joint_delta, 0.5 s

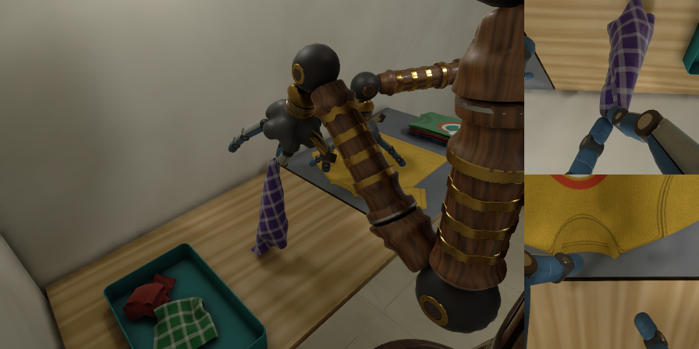R joints 61 47 -110 106 43 -87 -80, 536 -183 125, 2 0 -100, -70 71 -1, 90, tips 0 -55 179, 146 0 157, 0 55 179, -145 0 158. L joints 3 -10 -11 145 -1 -106 -39, 500 174 340, 47 -8 -88, -60 70 -39, 0, tips 0 7 180, 116 0 177, 0 -11 180, -116 0 177. Torso joints 597. Base. Camera -43 625 778, 67 -48 -57, -63 -78 -8

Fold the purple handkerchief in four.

R500500500500500500500501t500500500i500500500m500500500r499500499 L442551420446499504639500t500466474i501500500m500547460r500500500 B500500500
